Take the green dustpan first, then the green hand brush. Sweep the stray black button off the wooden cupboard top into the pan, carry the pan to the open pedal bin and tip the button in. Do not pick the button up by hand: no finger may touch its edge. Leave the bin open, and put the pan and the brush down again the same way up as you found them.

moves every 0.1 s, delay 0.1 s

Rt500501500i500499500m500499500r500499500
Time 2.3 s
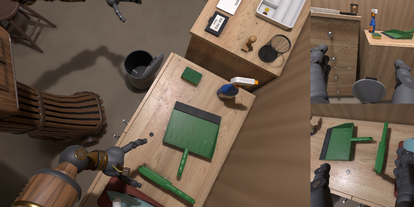C579 R484673230567573490478507403126t500425645i523574647m500574647r477574647e425568180 L465716420584507446446498416126t500576645i523426647m500426647r477426647e354674407

R500499499502502499500t500509500i500491500m500491500r500491500
R500499498506506498500t500512500i500488500m500488500r500488500
R501499497510509497500t500511499i500489499m500489499r500489499
R501499496513511496500t500508499i500490499m500490499r500490499
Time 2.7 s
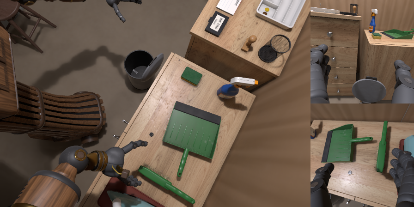C579 R484673229568572491471516406108t500436645i523562647m500562647r477562647e422572177 L466716420584507446446498416126t500576645i523426647m500426647r477426647e355674407

R501499496515512496500t500507500i500489500m500489500r500489500
R501499497515513496500t500506500i500488500m500488500r500488500
R501500497515514496500t500507500i500488500m500488500r500488500
R502500497515514495500t500507499i500488500m500488500r500488500
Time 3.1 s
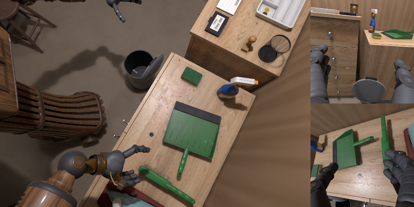C579 R484673228571570493457535417090t500442645i523550647m500550647r477550647e415581169 L465716420584507446445498416126t500576645i523426647m500426647r477426647e355674407

R502499497515514495500t500508499i500488500m500488500r500488500
R502499497515513496500t500509500i500488500m500488500r500488500e476538487
R502500497516513496500t500510500i500488500m500488500r500488500
R502501497516514495500t500511500i500488500m500488500r500488500
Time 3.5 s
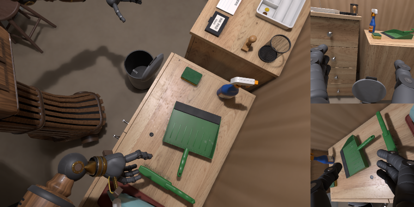C579 R486673227574567494443558442063t500452645i523534647m500534647r477534647e403599162 L465716420584507446445498416126t500576645i523426647m500426647r477426647e355674407

R502500498515514495500t500511500i500495500m500495500r500495500e486524497
R502500498515514495500t500512500i500495500m500495500r500495500
R503500498517515495500t500512500i500496500m500496500r500496500
R503501498518516495500t500512500
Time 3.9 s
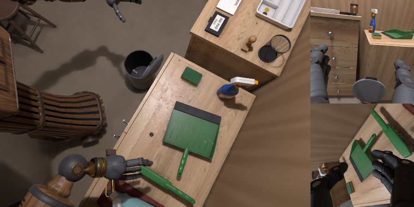C579 R487673226577563493438573471043t500465645i523526647m500526647r477526647e397609161 L465716420584507446446498416126t500576645i523426647m500426647r477426647e355674407

R504501498519518494500t500504499i500497499m500497499r500497499
R504501499521520493500t500513496i500492498m500492498r500492498
R505501500523521493500t500503499i500499500m500499500r500499500
R506501501525522493500t500510497i500496499m500496499r500496499
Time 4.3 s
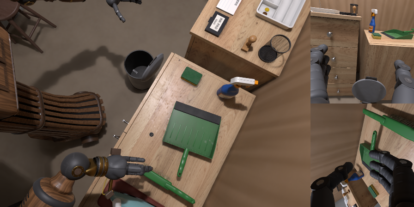C579 R489673225580559490443581515027t500475643i523520645m500520645r477520645e387634166 L465716420584507446446498416126t500576645i523426647m500426647r477426647e355674407

R507502502525523492500t500499502i500504501m500504501r500504501
R507502502526524492500
R508502503526525493500
R508502504526525493500
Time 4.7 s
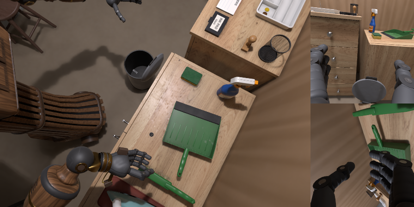C579 R493674226581556482465570562031t500475645i523524646m500524646r477524646e382657180 L465716420584507446446498416126t500576645i523426647m500426647r477426647e355674407

R509502506526525492500
R509502507526525492500
R509502509526524493500
R509502510525524493500
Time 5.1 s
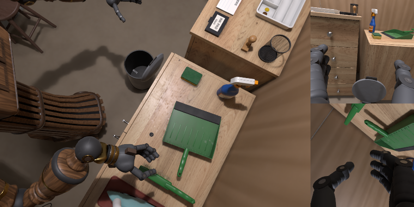C579 R497675229579556474502540592032t500474645i523524646m500524646r477524646e384673200 L465716420584507446446498416126t500576645i523426647m500426647r477426647e354674407

R510501511525525493500
R510501513526525493500
R510501515526525493500
R509501516525526493500
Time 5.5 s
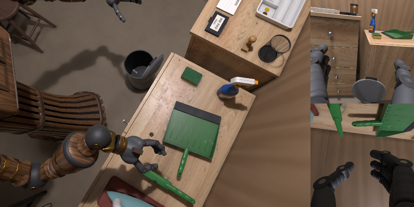C579 R501676235574559468540501592032t500474645i523524646m500524646r477524646e390682221 L465716420584507446446498416126t500576645i523426647m500426647r477426647e354674407

R509501518525526494500
R510500519525525494500
R510500520524525493500
R509500521523525493500
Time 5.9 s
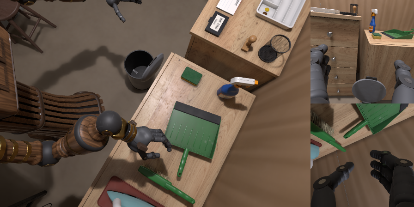C579 R505677243566566464569465563032t500474645i523524646m500524646r477524646e398683240 L465716420584507446446498416126t500576645i523426647m500426647r477426647e354674407

R507500521522524494500
R507499520521523494500
R507499519519521495500
R506499517517519495500
